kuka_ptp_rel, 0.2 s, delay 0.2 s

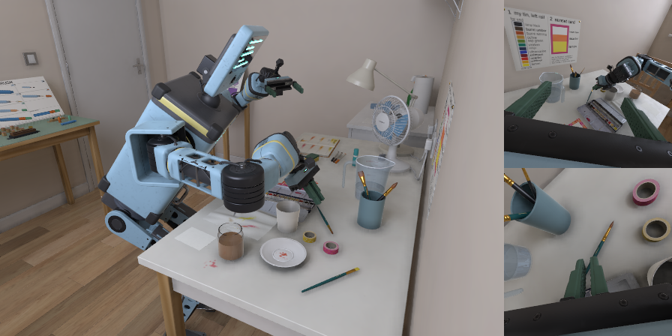R joints 129 41 -91 124 -125 91 121, 551 -163 76, 58 -9 -81, -52 -81 -28, 9. L joints 48 82 25 133 -51 45 -19, 418 236 342, 48 -86 -19, -88 -48 -6, 110. Torso joints 241. Base. Camera 495 -1093 573, -15 91 -39, 99 16 -1

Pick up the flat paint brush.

R: PTP_REL {A1 -2.92, A2 8.59, A3 3.27, A4 0.11, A5 1.28, A6 -7.59, A7 6.78}
R: GRIP(45.1)
